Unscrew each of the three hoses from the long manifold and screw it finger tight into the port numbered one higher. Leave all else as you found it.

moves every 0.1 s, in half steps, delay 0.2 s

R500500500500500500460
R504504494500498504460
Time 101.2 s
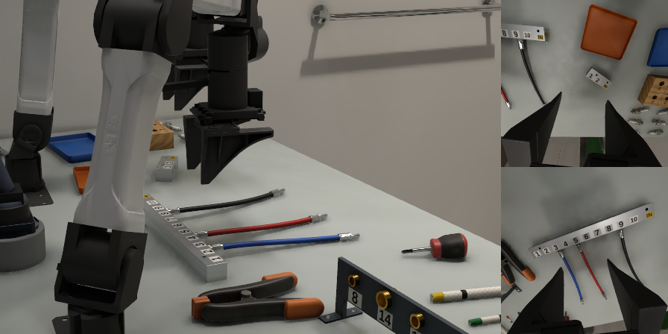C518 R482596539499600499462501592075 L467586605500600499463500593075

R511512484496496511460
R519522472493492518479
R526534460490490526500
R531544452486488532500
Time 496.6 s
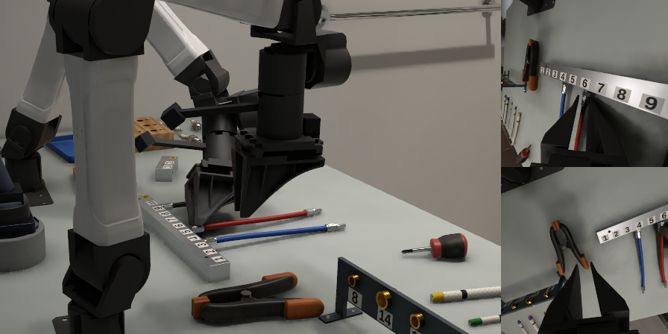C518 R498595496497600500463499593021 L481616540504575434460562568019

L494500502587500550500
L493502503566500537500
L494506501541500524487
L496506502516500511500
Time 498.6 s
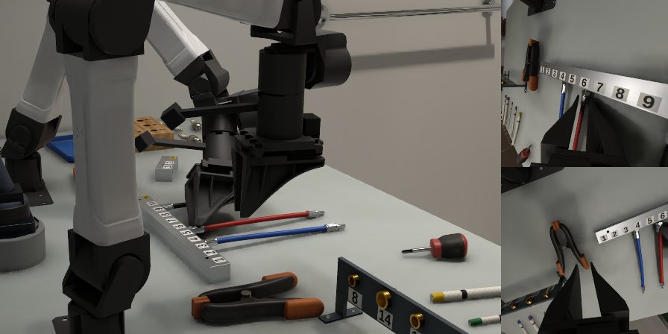C518 R498595496497600500463499593021 L481616540504574433460562567019

L493504503587500550500
L493504503567500539500
L492506501541502524487
L494502501516502511500
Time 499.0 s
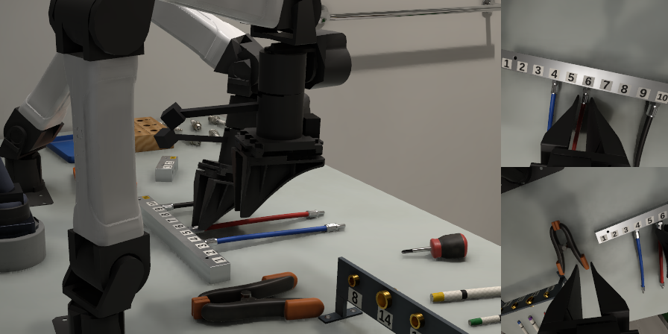C518 R498595496497600500463499593021 L481617540479595478449509586019

L497498499495500498500
L497496497469500483500
L496494495440502467500
L496494495420502456496
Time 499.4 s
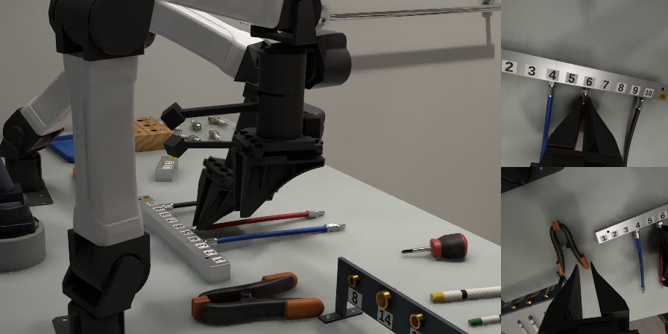C518 R498595496497600500463499593021 L481616540471595492449492586010

L496492495411502451500
L495488493408504448500
L493486494411504451500
L496486495431502462500
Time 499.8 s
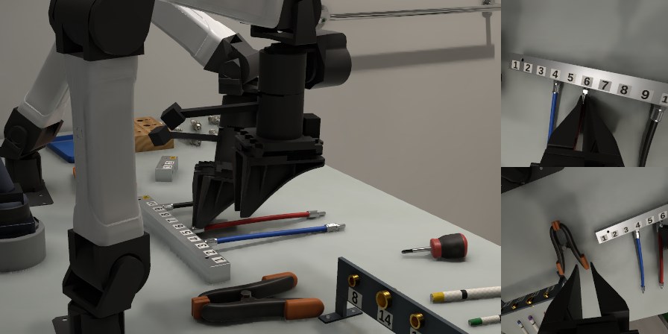C518 R498595496497600500463499593021 L481616541492589456452536580010

L495486493456502473510
L497492493482504488500
L498496490502502499500
L499502494531502517500
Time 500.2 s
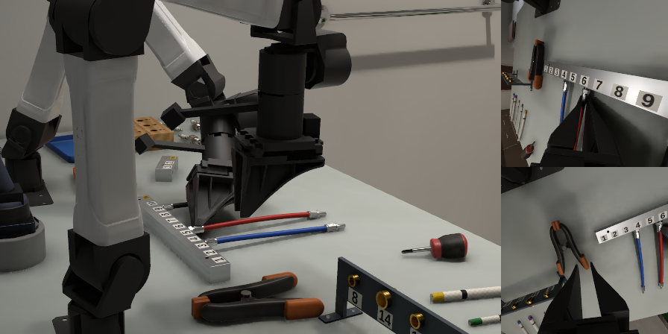C518 R498595496497600500463499593021 L481616541509564424465573558016

L500506496559500531500
L505506496579502542500
L500508500588500547500
L494508502592500552500
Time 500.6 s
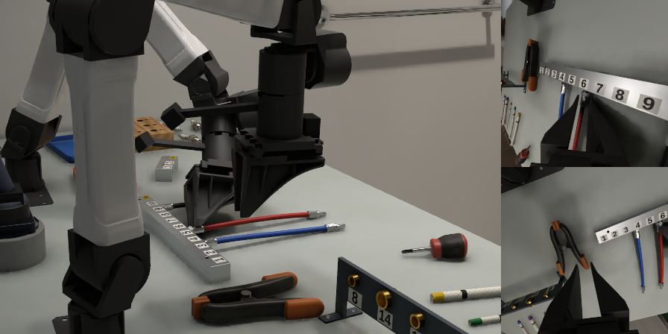C518 R498595496497600500463499593021 L480616540504575434460562567020

L493504503587500550500
L493504503567500539500
L494506502543500525487
L494508501523500514500
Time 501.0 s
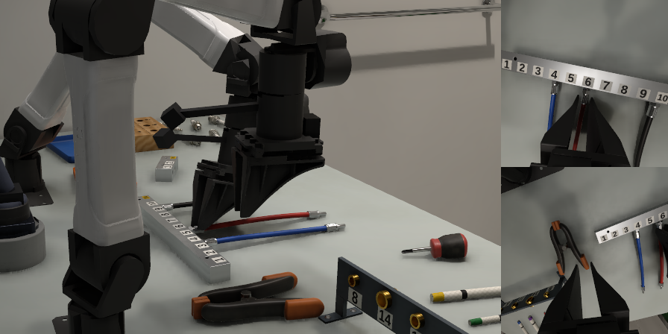C518 R498595496497600500463499593021 L481617540480595477450510586020

hold
hold
L497508499503500503496
hold
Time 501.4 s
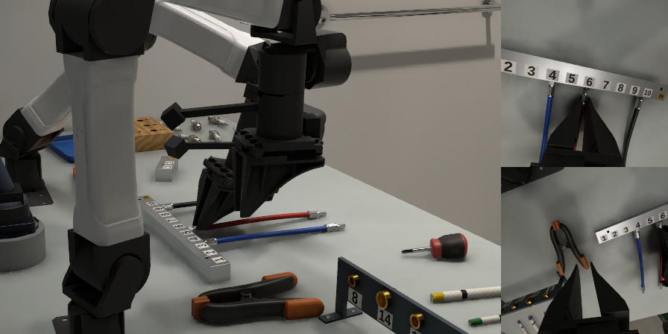C518 R498595496497600500463499593021 L481617540470595495450489586010

hold
L497508499503500503513
hold
hold
hold
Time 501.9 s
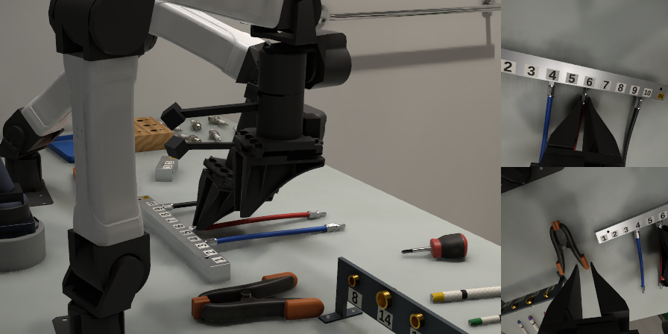C518 R498595496497600500463499593021 L481617540470595495450488586010

L498504501
L501496502
L503488501
L507480501500500500500
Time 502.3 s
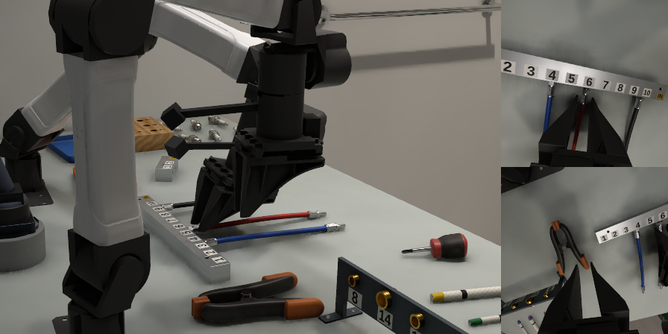C518 R498595496497600500463499593021 L481616540469595495450488586023

L507478501499500498500
L504478500498502496500
L504478500
L506480504498500494500
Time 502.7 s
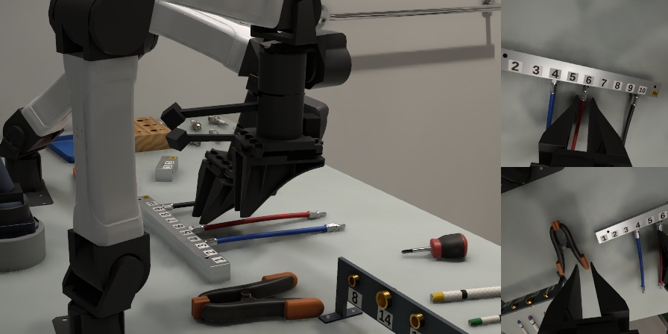C518 R498595496497600500463499593021 L481613540470595495450488586023

L507480501
hold
hold
hold
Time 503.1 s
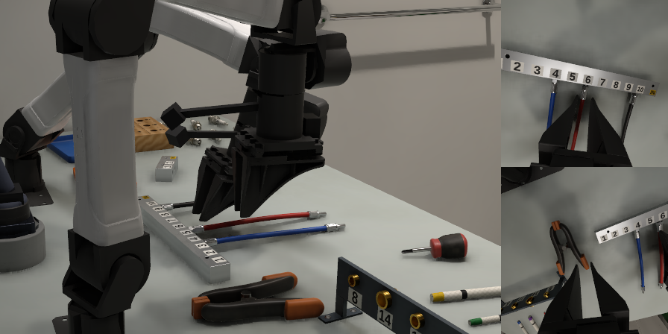C518 R498595496497600500463499593021 L481612540470595495450489586023

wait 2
L506490499498500496508
L506496499
L504504500500500500500
L504514498501500502500
L501522497502498504500
L499532498502498506500
L497534497
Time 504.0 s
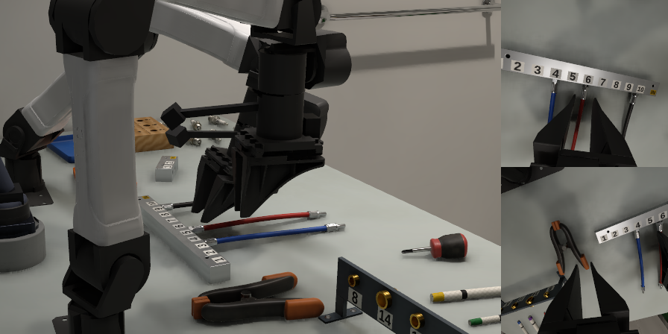C518 R498595496497600500463499593021 L481612540470595495450489586031

L495534498
L491530499
L491526499
hold
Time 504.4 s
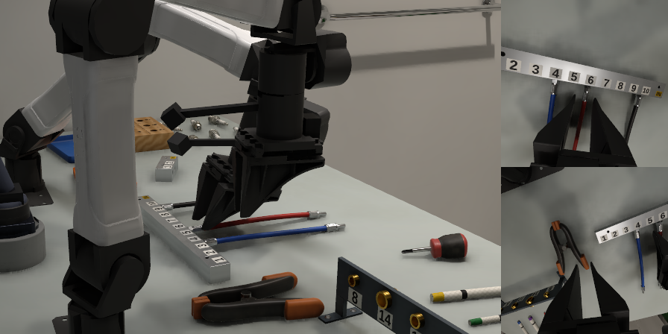C518 R498595496497600500463499593021 L481616540469595495450488586031

hold
hold
L497508497501500502489
hold
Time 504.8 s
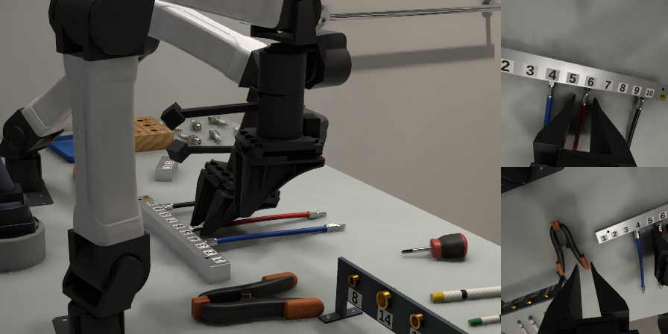C518 R498595496497600500463499593021 L481618540469595496450487585031

hold
hold
L497508497501500502487
hold
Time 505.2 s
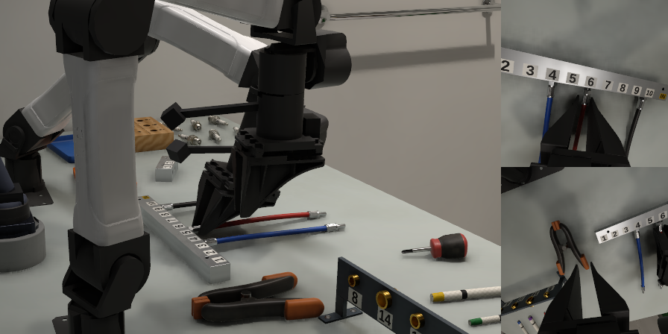C518 R498595496497600500463499593021 L481618540469595496450487585020

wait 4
L502500499495500498500
L504492500484500494500
L503490497461500480500
L502488495435500465500
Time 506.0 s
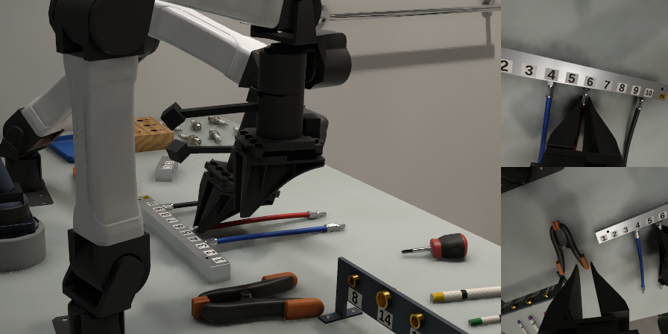C518 R498595496497600500463499593021 L481618540469595495450487585010

L501486497417500453500
L499484498408500448500
L497482497407500446500
L493480499411500449500
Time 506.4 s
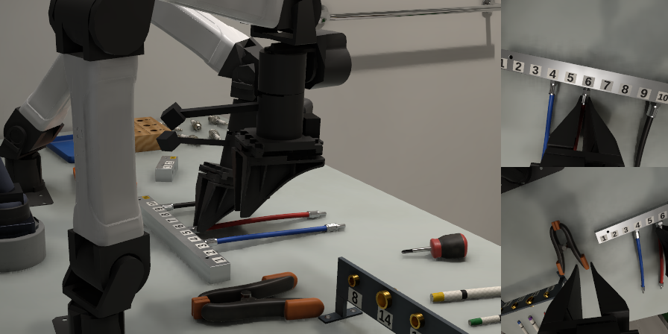C518 R498595496497600500463499593021 L481617540484593468450520584010

L491480499431500462500
L493482499457502477510
L495488498483502490509
L497494493503500501500
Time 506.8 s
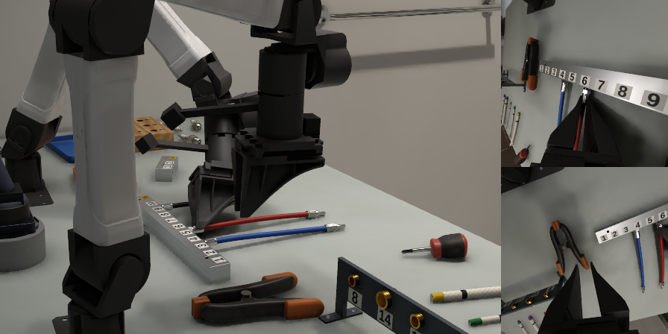C518 R498595496497600500463499593021 L481616540507568427463570561010

L498500494531500517500
L498504494559500531500
L502502495579502542500
L501508497589502549500
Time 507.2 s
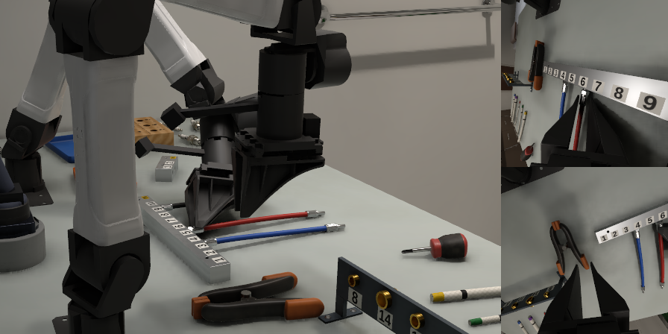C518 R498595496497600500463499593021 L480617540507567426462570561019

L494510502590500553500
L491506504588500552500
L491504504567500539500
L494506501542502526487
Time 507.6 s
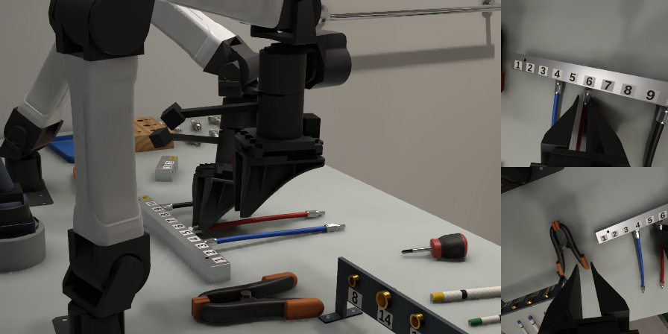C518 R498595496497600500463499593021 L481617539486593465450524584019

L496504502516502511500
L500500500495500498500
L500498496468500481500
L500498496439500465500
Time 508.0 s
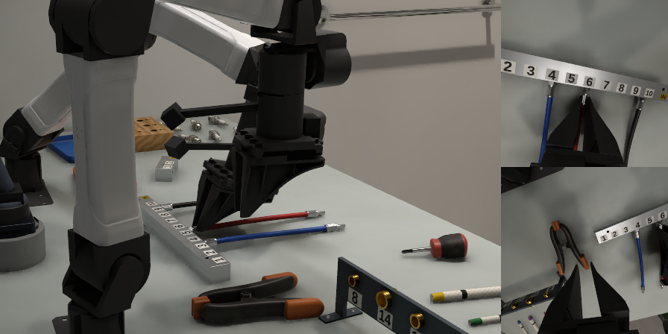C518 R498595496497600500463499593021 L481617540470595493449490586010

L498496494419502454500
L496494495411502449500
L496490495411502449500
L496488495414500452500
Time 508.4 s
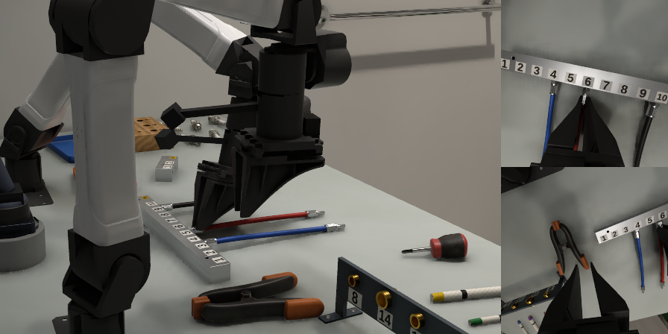C518 R498595496497600500463499593021 L481617540485593467450522584010

L494488496434500463500
L497488497458500474510
L498492496484502487509
L499498494504502500500
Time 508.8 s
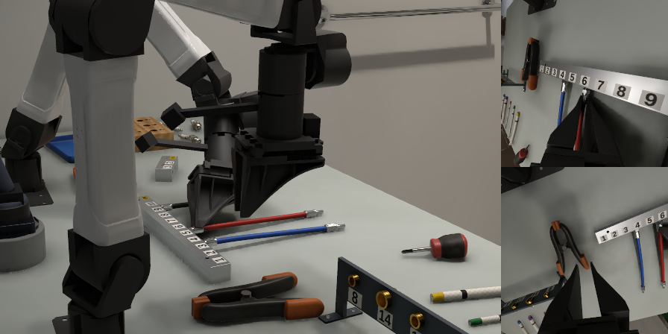C518 R498595496497600500463499593021 L481616540507568427462570561010

L499504494531500517500
L500506496560500533500
L503506497579502542500
L500508500589502549500
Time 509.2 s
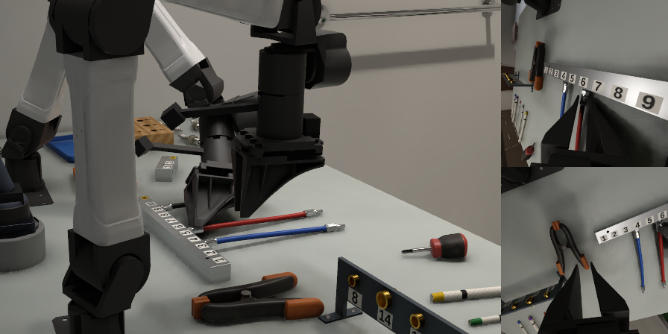C518 R498595496497600500463499593021 L480617540507567426463570561019

L494508502590500553500
L491504504588500552500
L491504504567500539500
L493506503542502526488
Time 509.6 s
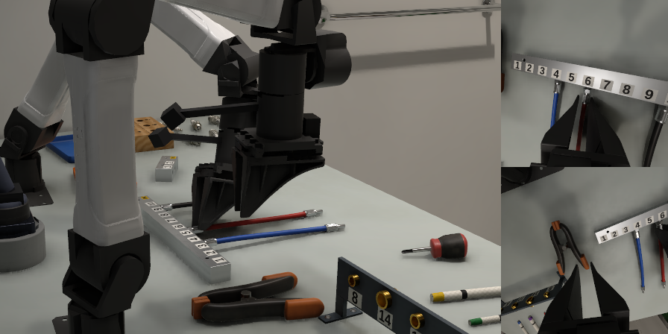C518 R498595496497600500463499593021 L481617539486593466450523584019

L496504502516502511500
L500498500495500498500
L498498496469500483500
L498496496440500467500
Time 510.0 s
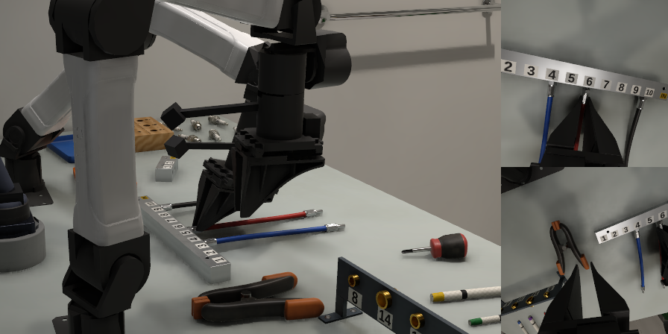C518 R498595496497600500463499593021 L481617540470595492449491586010

L498496494419500454500
L496494495411500449500
L496492495410502447500
L494488496413502450500
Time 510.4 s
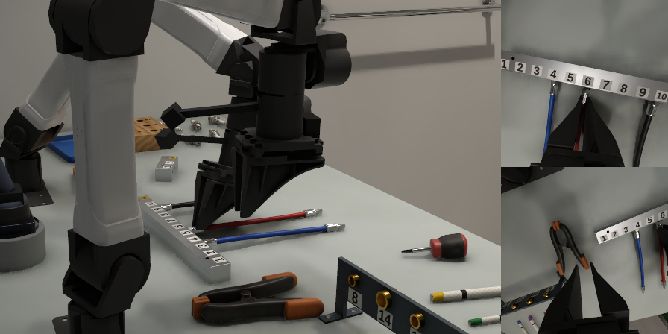C518 R498595496497600500463499593021 L481617540484593467450522584010

L494488496434502463500
L496488495457500475509
L498492494483502490500
L499498494503502501500
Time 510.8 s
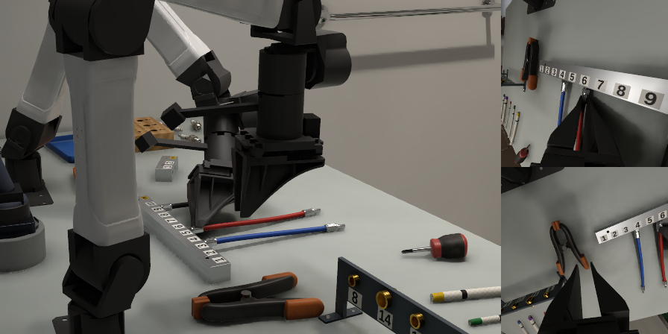C518 R498595496497600500463499593021 L481616540507568427462570561010

L499504494531500517500
L500506496559500531500
L503508497579502542500
L500510500589502551500
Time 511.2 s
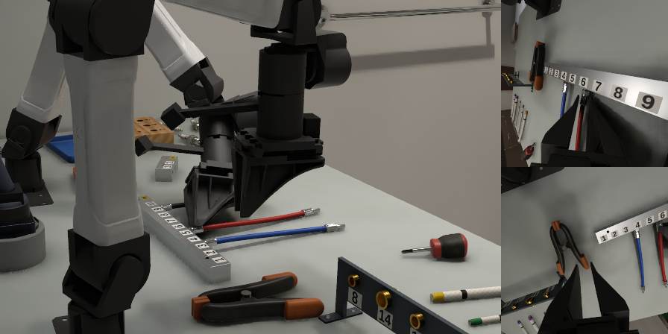C518 R498595496497600500463499593021 L480616540507567427462570561019

L494510502591500554500
L493504503588500552500
L491504504567502539500
L495506504543502525488
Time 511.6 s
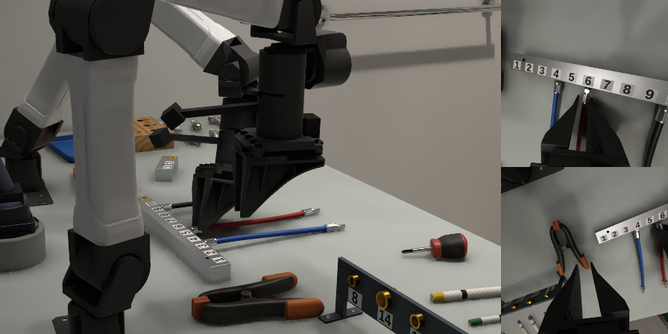C518 R498595496497600500463499593021 L481617540485593466450523584019

hold
hold
hold
hold
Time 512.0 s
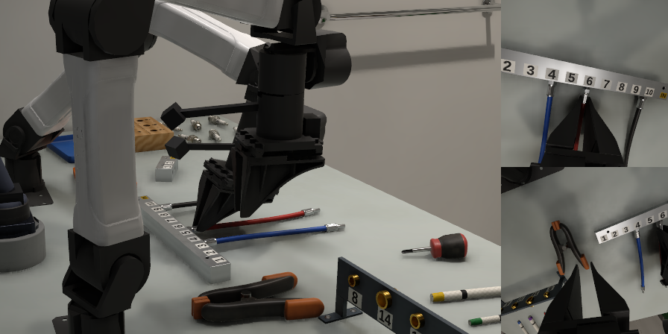C518 R498595496497600500463499593021 L481617540469595494449489586010

hold
L498508501503500503512
hold
hold
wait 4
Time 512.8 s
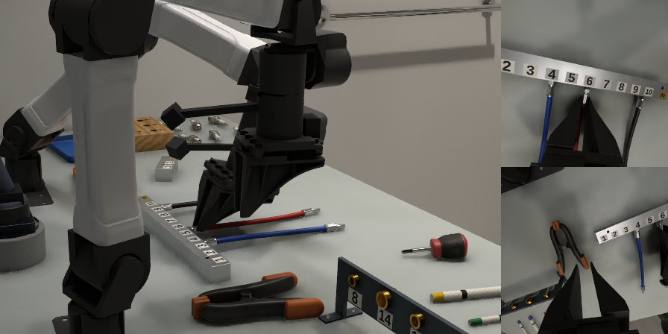C518 R498595496497600500463499593021 L481617540469595494450489586014

hold
L498504501
L500498500
L502490499
L506484499503500501500
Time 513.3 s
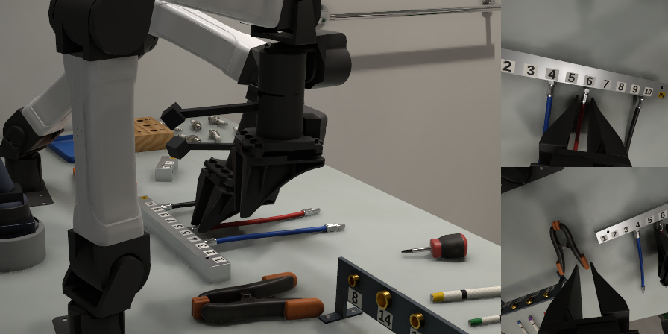C518 R498595496497600500463499593021 L481617540469595494450489586022

L506478499501500497500
L506476498500500496500
L504478498499500494500
L506476498
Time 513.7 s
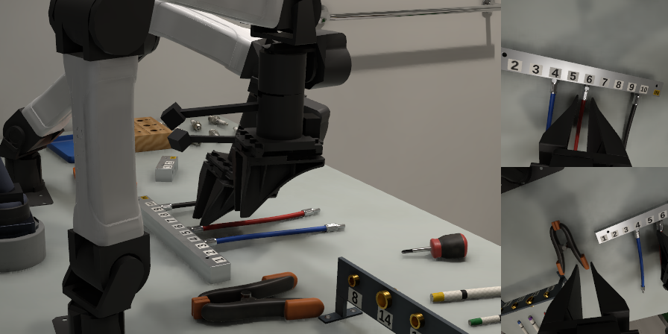C518 R498595496497600500463499593021 L481614540469595494450489586022

L506474498
hold
hold
hold
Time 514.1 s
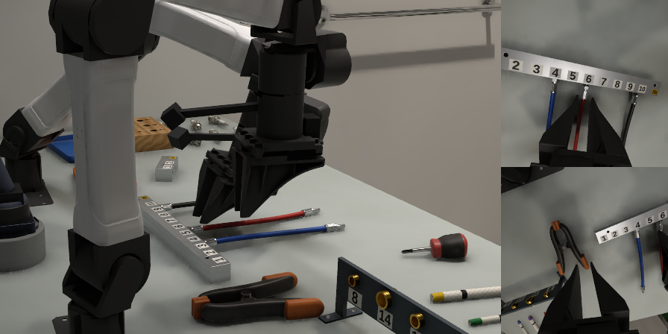C518 R498595496497600500463499593021 L481613540469595494450489586022

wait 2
L504490498500500496508
L502498499501498497500
L497510499502498499500
L493522499503500501500
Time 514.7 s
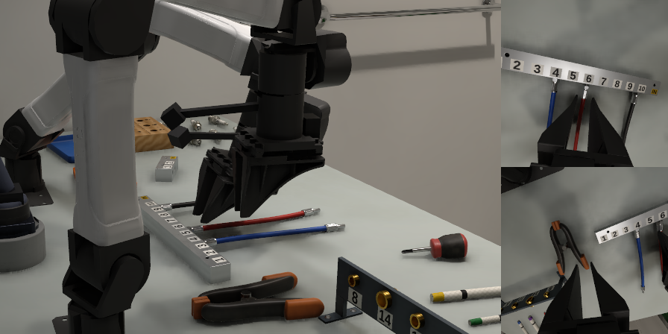C518 R498595496497600500463499593021 L482613540469595494450489586030

L488528498
L489528496503500501500
L491524495
L494518496
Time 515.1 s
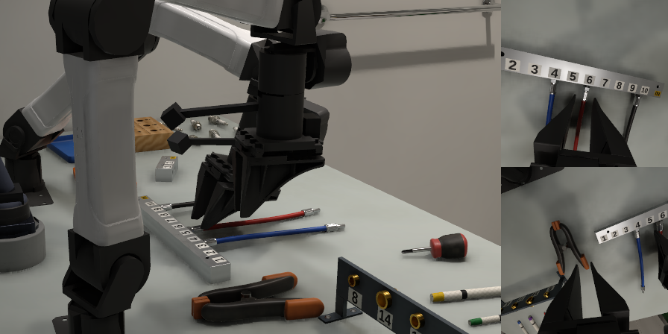C518 R498595496497600500463499593021 L481615540469595495449488585030

L495512498
hold
hold
L499502498502500499489
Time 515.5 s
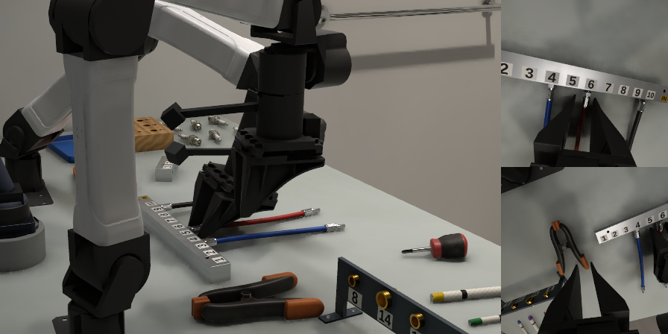C518 R498595496497600500463499593021 L480619539468595495449487585030

hold
hold
hold
L499502498502500499488
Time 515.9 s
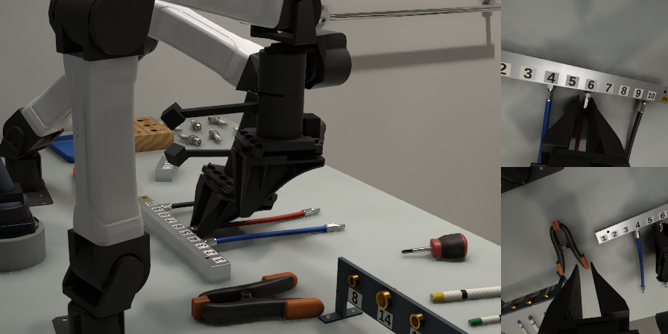C518 R498595496497600500463499593021 L480619539468595495449487585019

hold
hold
hold
hold
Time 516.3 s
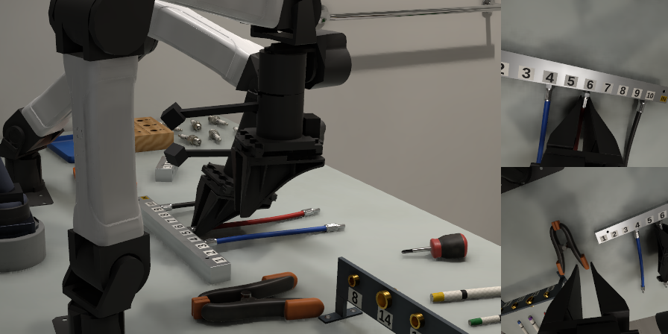C518 R498595496497600500463499593021 L480619540468595496449487585010

hold
L501494497494500496500
L501490497485500491500
L502488495462500477500
L501486493436500462500
L501484491419502452500
L499482492410502447500
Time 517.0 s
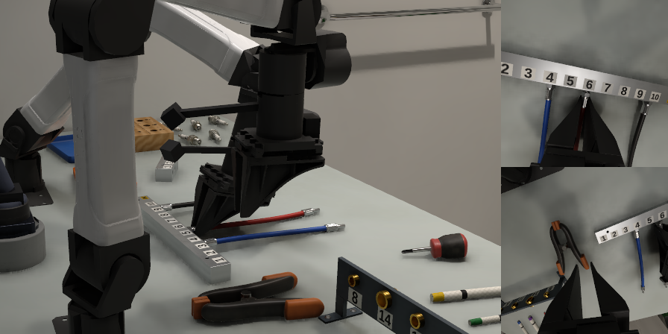C518 R498595496497600500463499593021 L480619540475595484448500586010

L497480493407502446500
L495478493411502451500
L493478494431502462500
L494480496457500477510
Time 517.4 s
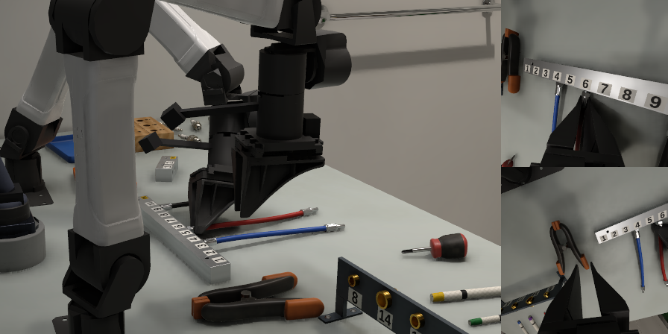C518 R498595496497600500463499593021 L481618539502579439457556571010

L497484497483500490509
L499492498503500503500
L500498500529500518500
L500502500557500532500
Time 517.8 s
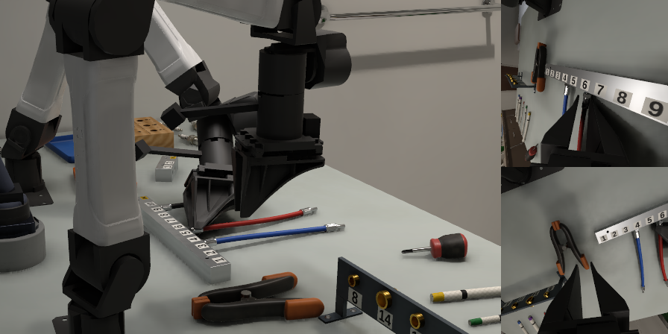C518 R498595496497600500463499593021 L480617538510563423466575557019

L501504497577502543500
L497508499589500549500
L493506503590500553500
L491500504587500550500
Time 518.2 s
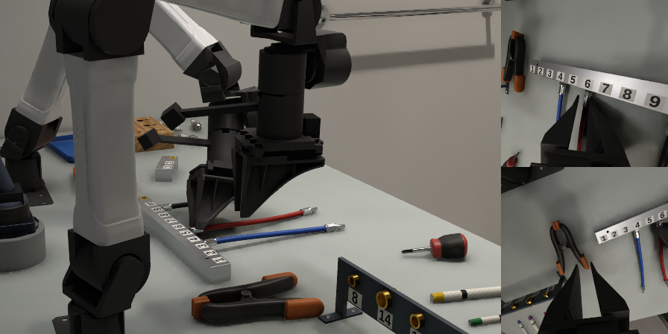C518 R498595496497600500463499593021 L481617538497585448454545577019

L493502503567500539500
L494506501542500526487
L496504502516500511500
L500500500495502498500
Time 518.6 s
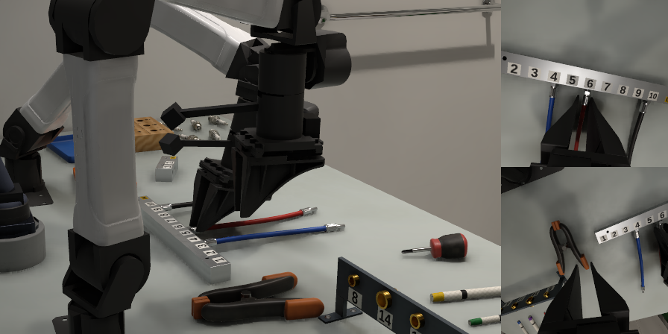C518 R498595496497600500463499593021 L480617539473596490448495585019

L500498496468502481500
L501498493439502465500
L499496494419502454500
L499494494410502447500
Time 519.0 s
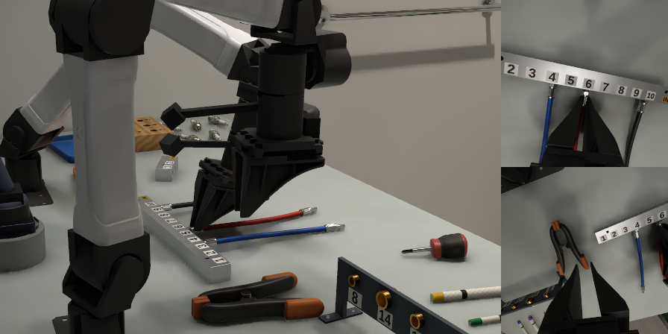C518 R498595496497600500463499593021 L480616540475596484448501585010

L499490492409502446500
L497488493412502448500
L498488494435502460500
L498488494458502472510
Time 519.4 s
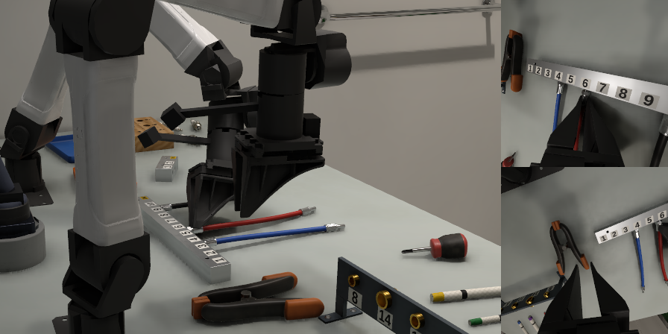C518 R498595496497600500463499593021 L480616540501579439456556571010

L499494494484502487509
L503500492504502498500
L502504495531502517500
L503508497559500531500
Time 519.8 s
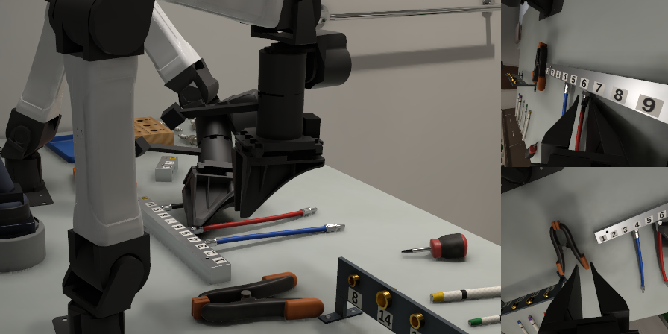C518 R498595496497600500463499593021 L480616539511563423465575557019

L504508498577500543500
L498510501589500549500
L494506502591500554500
L492502501588500552500
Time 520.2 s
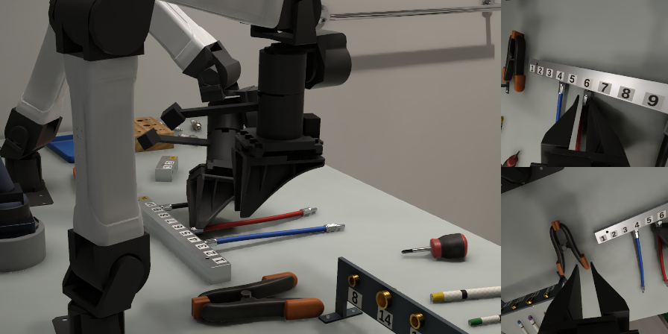C518 R498595496497600500463499593021 L481617539497585448454545576019

L493504503565500540500
L493508503541502524488
L494506502516502511500
L500500500495500498500
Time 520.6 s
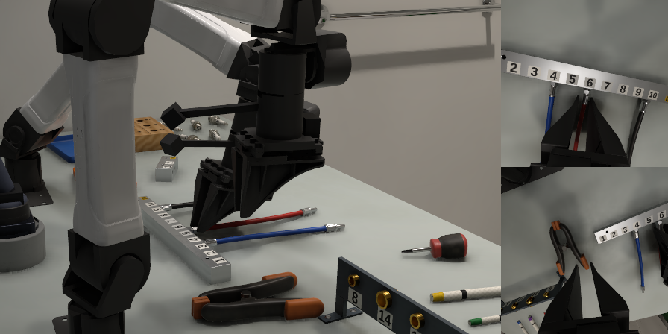C518 R498595496497600500463499593021 L480617539473596489448495585018

L501498497469502483500
L500498496440502467500
L498496496419502454500
L496494495410502447500
